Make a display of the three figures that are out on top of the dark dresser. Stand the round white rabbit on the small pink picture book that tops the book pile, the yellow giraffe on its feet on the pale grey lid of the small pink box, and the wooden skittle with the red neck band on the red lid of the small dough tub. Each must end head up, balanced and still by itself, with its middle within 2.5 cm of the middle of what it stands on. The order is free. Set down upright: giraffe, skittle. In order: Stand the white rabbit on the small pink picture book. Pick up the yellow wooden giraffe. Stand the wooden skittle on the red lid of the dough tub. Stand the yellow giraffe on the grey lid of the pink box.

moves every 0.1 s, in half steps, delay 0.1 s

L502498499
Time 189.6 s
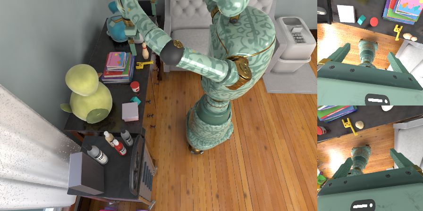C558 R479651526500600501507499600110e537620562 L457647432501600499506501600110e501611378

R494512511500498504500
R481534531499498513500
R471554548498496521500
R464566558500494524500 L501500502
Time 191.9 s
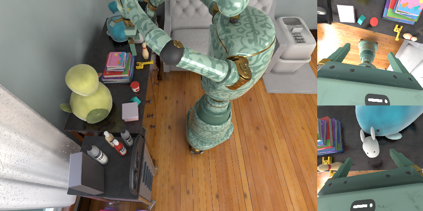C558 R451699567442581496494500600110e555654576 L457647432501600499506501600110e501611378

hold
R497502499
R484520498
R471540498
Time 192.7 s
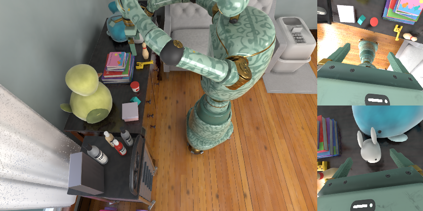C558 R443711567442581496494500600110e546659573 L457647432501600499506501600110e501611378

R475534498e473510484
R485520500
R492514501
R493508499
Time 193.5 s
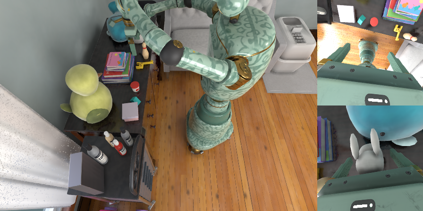C558 R435720566442581497495500600110e539663568 L457647432501600499506501600110e501611378

R500500500500500500460
R500500500500500500460
R500500500501500502490
R502498499501500502490
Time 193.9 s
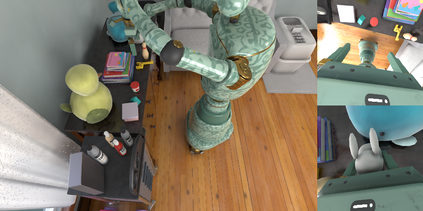C558 R435720566442581497495500600066e539663568 L457647432501600499506501600110e501611378

R502500499500500500490
hold
hold
hold
hold
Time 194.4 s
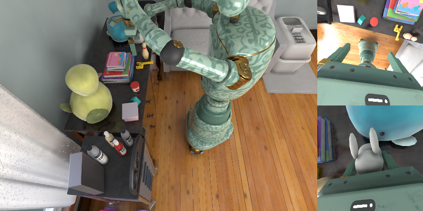C558 R436720566441581497495500600066e539663568 L457647432501600499506501600110e501611378

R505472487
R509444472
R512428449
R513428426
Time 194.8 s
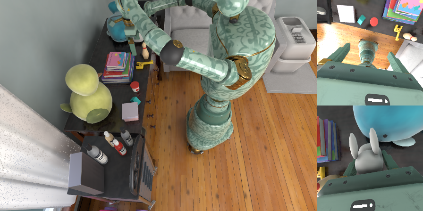C558 R436715564441581497495500600066e541661569 L457647432501600499506501600110e501611378

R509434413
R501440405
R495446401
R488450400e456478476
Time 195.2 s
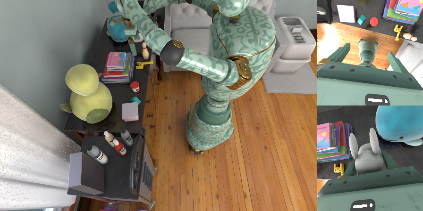C558 R438699543441581497495500600060e540656569 L457647432501600499506501600110e501611378

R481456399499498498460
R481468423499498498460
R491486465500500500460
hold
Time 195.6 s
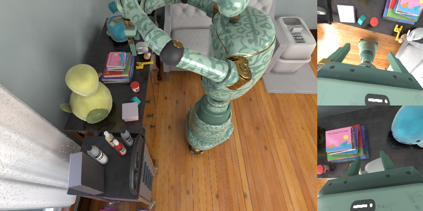C558 R434692525442581497494500600056e530652563 L457647432501600499506501600110e501611378

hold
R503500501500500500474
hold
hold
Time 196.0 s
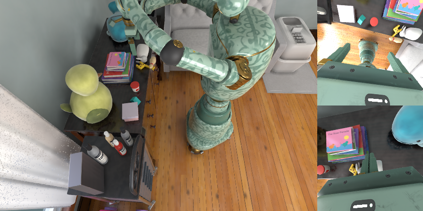C558 R435692525441581497495500600000e529652563 L457647432501600499506501600110e501611378

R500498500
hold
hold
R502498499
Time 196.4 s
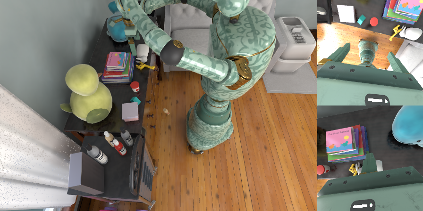C558 R434692525441581497495500600000e529652563 L457647432501600499506501600110e501611378

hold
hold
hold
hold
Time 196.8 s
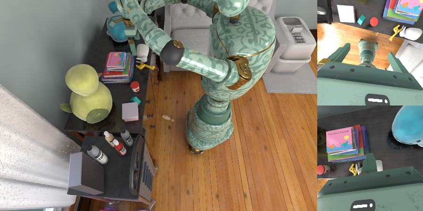C558 R434691525441581497495500600000e529652563 L457647432501600499506501600110e501611378

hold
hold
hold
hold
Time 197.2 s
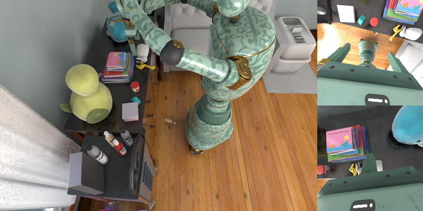C558 R434691525441581497495500600000e529652563 L457647432501600499506501600110e501611378

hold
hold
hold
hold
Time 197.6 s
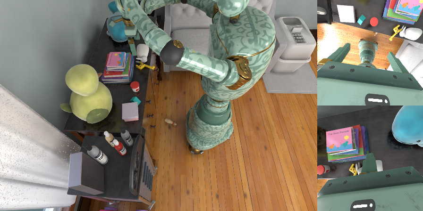C558 R434691525441581497495500600000e529652563 L457647432501600499506501600110e501611378

R502500499502498499516
R505504498513492499500
R509510496523486498511
R512512492529482496500
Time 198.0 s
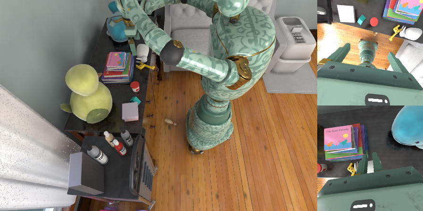C558 R435692525442581499492496600016e529652563 L457647432501600499506501600110e501611378

R512512492530480493508
R512512492529480491500
R514512492529480491507
R515512493528480490500
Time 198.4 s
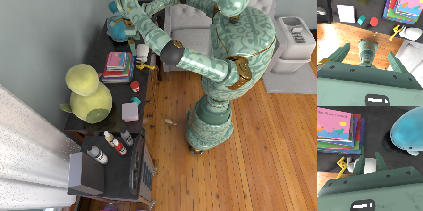C558 R438695524446583510475473593038e527652561 L457647432501600499506501600110e501611378

R513512494528480490508
R513512494526480489500
R514512492525480487508
R514512492524480485500
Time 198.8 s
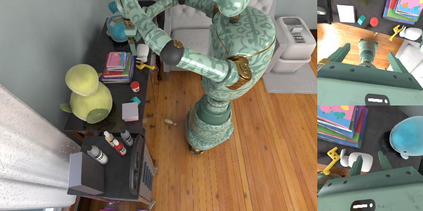C558 R440698522450585519459458581054e524651558 L457647432501600499506501600110e501611378

R514514492523478483507
R514512492523478483500
R515512493523478483508
R514512492520478482500
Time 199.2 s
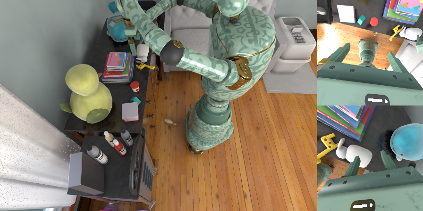C558 R443701520457586526441451564069e521650555 L457647432501600499506501600110e501611378

R514514492518478481508
R514514492517478479500
R516514491517476479508
R516512491515476480500
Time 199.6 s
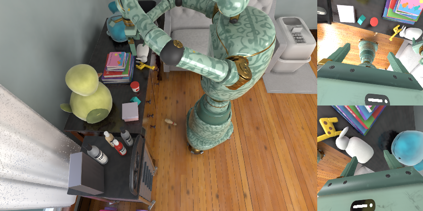C558 R446704519465588532424454545085e517650551 L457647432501600499506501600110e501611378

R514514492514476478508
R514514492514476478500
R516514491512476477508
R514514492510476478500
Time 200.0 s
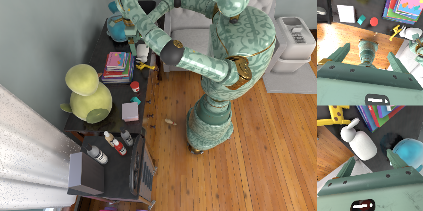C558 R449707517474589536410463525101e515650548 L457647432501600499506501600110e501611378

R512516492510474478509
R511518495507474477500
R510516498505476478500
R506510499503486488500
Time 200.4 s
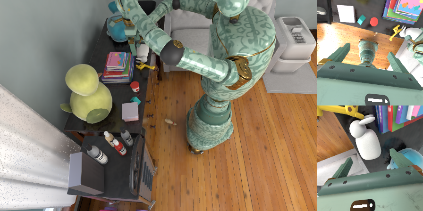C558 R451711516482591538402479505110e513652545 L457647432501600499506501600110e501611378

hold
R502500499500500500500
R502498499
R499504503
R495528518
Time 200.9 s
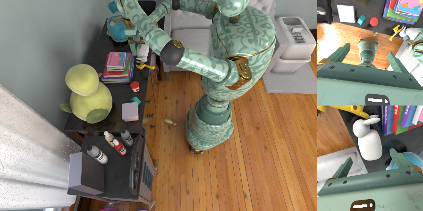C558 R452712516484591538402483501110e512652544 L457647432501600499506501600110e501611378

R490556531500502500500
R486570537
R487572534
R492556526
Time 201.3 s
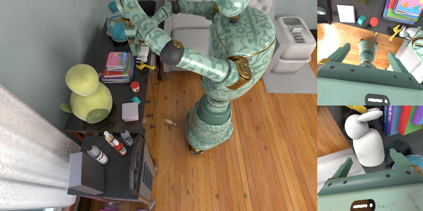C558 R449725522485591538401483502110e513659545 L457647432501600499506501600110e501611378

R494536516
R497520508
R500510504
R501504502
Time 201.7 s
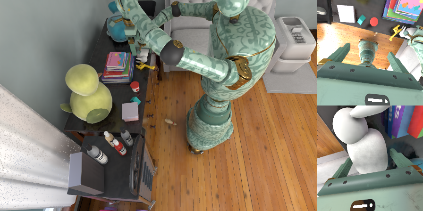C558 R448732525485591538401483502110e514664544 L457647432501600499506501600110e501611378

hold
hold
R500498500500502500460
R500498500500502500460
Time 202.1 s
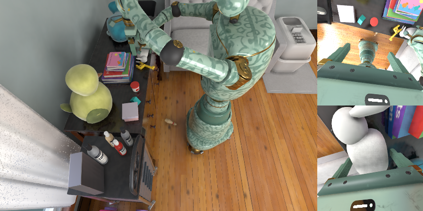C558 R448733526485591538401483502110e514664544 L457647432501600499506501600110e501611378

R500500500500500500460
R502500499500498500490
R502500499500500500490
R502500499500500500490
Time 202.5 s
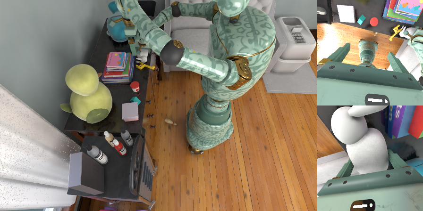C558 R448733526485591538401483502093e514664544 L457647432501600499506501600110e501611378

hold
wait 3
R500468500502506505500e498474505
R499434498503512512500e501460513
R499414494503522525500e502458514
